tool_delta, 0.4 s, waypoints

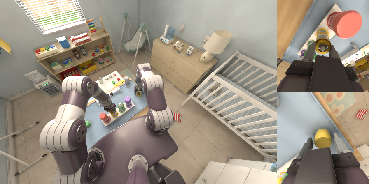R 5 894 539, 0 100 0, 99 0 14, 72. L -236 781 294, 0 100 0, -93 0 37, 47. Base. Camera 940, 0 85 52, 100 0 0

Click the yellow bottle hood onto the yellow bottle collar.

R499499507500500500500 L501500514500500500490 B500500500
